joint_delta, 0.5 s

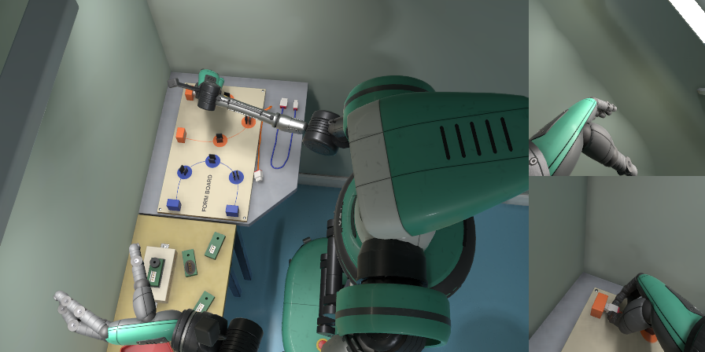R joints 21 13 13 71 -31 -69 92, 525 -510 41, 34 -8 -94, -10 -99 5, 2, tips 16 35 124, 16 57 125, 6 46 63, -10 43 55, -22 42 51. L joints 57 36 3 129 42 -85 110, 461 218 702, 65 -76 2, -76 -65 0, 96, tips 15 12 123, 21 -106 124, 4 -106 125, -13 -107 122, -28 -104 102. Torso joints 376. Base. Camera 181 371 1440, 8 -40 -91, -99 -9 -4

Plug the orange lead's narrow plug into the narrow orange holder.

R549487496439451468569498t506535482i507467481m500500500r500501500l501499501 L500499498498499502499500 B500500500
